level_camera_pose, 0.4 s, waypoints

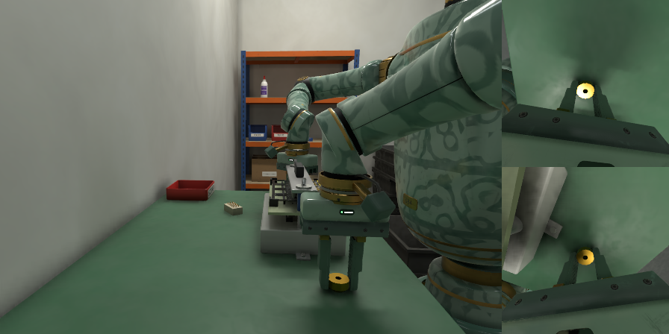R 128 232 860, 1 100 1, -66 0 75, 28. L 125 233 414, -1 100 0, -100 -1 7, 28. Base. Camera 249, 0 17 99, 100 0 0
R532558465501600501434500575028 L531558354499600500400499507028 B500500500

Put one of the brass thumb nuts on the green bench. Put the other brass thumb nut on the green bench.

R532558465500600501434500575042 L531558354499600500400499507042
